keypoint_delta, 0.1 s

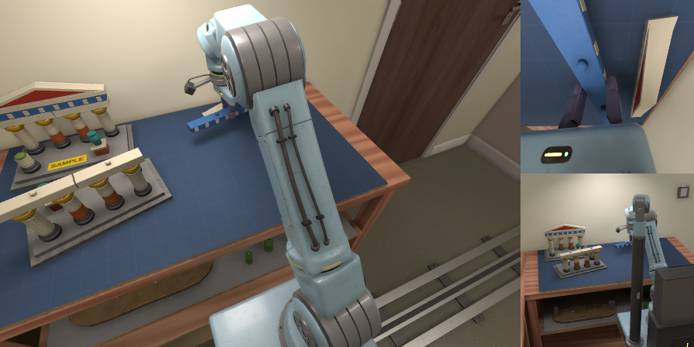R -100 431 634, 0 100 0, -56 0 83, 29. Base. Camera 505, 0 75 66, 100 0 0

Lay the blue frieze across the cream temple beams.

R469478463493500511507500489 B500500500
